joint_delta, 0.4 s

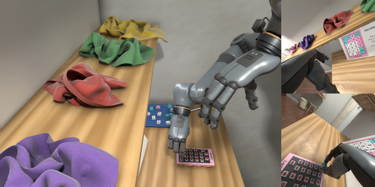R joints -4 65 -24 115 71 -44 -27, 457 -289 60, 0 -1 -100, 63 78 -1, 2, tips 17 33 124, 25 60 125, 6 44 72, -13 40 64. L joints 89 52 -59 109 -112 93 -107, 500 0 416, 0 0 -100, -100 0 0, 96, tips 17 13 122, 29 -106 123, 6 -107 125, -18 -107 121. Torso joints 750. Camera 825 399 715, -27 -84 -47, -95 32 -3

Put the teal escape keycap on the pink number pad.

R491496501498481509522498t500502499i500499499m500500500r500500500
